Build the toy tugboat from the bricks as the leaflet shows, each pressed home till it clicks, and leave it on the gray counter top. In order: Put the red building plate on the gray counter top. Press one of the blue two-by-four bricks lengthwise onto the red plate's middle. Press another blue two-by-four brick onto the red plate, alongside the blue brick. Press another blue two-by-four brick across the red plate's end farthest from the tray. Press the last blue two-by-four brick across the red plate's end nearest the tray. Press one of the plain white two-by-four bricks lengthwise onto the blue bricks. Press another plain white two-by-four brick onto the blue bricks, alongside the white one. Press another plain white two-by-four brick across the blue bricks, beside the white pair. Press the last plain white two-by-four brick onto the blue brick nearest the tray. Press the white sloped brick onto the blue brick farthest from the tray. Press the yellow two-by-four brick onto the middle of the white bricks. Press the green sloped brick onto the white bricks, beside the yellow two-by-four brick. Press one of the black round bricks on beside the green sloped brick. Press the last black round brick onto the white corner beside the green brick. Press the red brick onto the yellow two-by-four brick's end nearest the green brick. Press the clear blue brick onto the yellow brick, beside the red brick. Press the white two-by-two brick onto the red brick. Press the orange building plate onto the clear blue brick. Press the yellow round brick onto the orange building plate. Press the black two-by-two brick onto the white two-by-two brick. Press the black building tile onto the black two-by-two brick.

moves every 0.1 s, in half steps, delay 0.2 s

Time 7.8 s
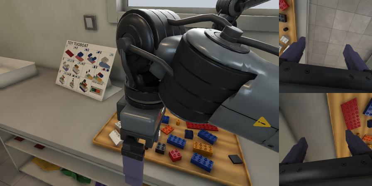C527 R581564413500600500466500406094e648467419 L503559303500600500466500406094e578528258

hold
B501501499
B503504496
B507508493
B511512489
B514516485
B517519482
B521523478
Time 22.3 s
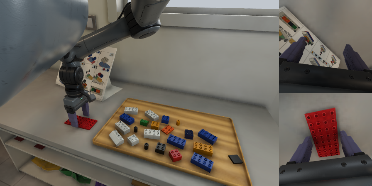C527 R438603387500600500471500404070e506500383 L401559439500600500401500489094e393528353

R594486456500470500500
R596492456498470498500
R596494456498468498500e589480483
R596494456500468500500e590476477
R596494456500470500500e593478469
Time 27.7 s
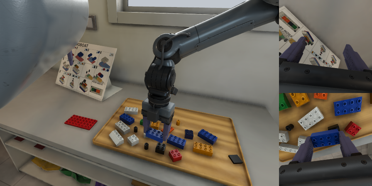C527 R511592357501600500587500451062e576488350 L401559439500600500401500489094e393528353

R406498544500492500500
R406498544500492500500e411512577
R407498547500492502500e413506566
R407498547500492502500
R408498545500492500500
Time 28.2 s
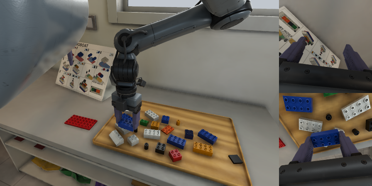C527 R485592369500600500591500458062e552493372 L401559439500600500401500489094e393528353

R407498547500494500500
R407498547502494500500
R408498545502492500500e407498531
R410500545500492500500e403478530
R416502544500494500500e408478523
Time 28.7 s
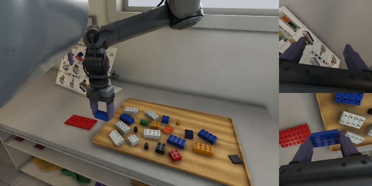C527 R457591382500600500594500465062e526495382 L401559439500600500401500489094e393528353

R424504539500494500500e420492512
R436512530500494500500
R448518526
R470524516502498500500
R487524506
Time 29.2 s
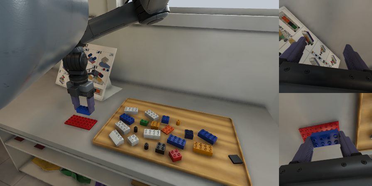C527 R439594391501600500595499469062e505493385 L401559439500600500401500489094e393528353

R496516501
hold
hold
hold
hold
R500504500
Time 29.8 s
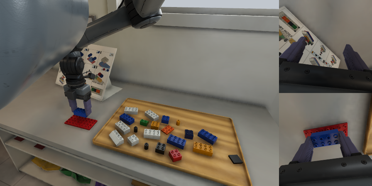C527 R438597392501600500595500469062e502495384 L401559439500600500401500489094e393528353

R502508500
R502514500
R500516500
R498516500
R500514500
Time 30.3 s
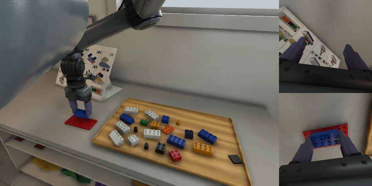C527 R438600392501600500595500469062e502497384 L401559439500600500401500489094e393528353

R500512500500500502500
R500512500
R502510500
R500508498
hold
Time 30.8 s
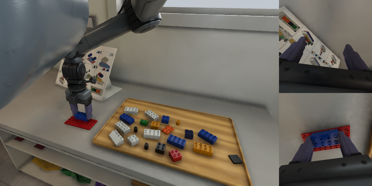C527 R438603392500600500595500469062e502499383 L401559439500600500401500489094e393528353

R500508498
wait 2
R500500498
R500494498
hold
R500496502
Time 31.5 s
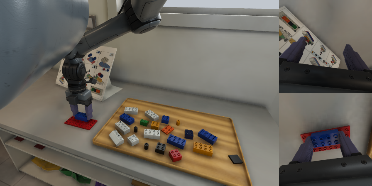C527 R438603392500600500595500469062e502499383 L401559439500600500401500489094e393528353

hold
hold
R498500500
hold
R498502498
R500504498
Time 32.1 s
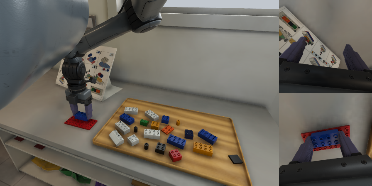C527 R438602392500600500595500469062e502498383 L401559439500600500401500489094e393528353

R500506500
R500506500
R500506498
R500506498
hold
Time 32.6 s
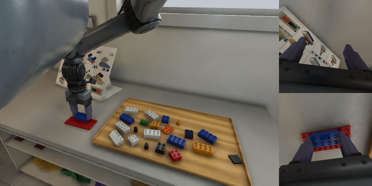C527 R438604392500600500595500469062e502499383 L401559439500600500401500489094e393528353

hold
R502520496
R505532495
R505528493
hold
R505528493
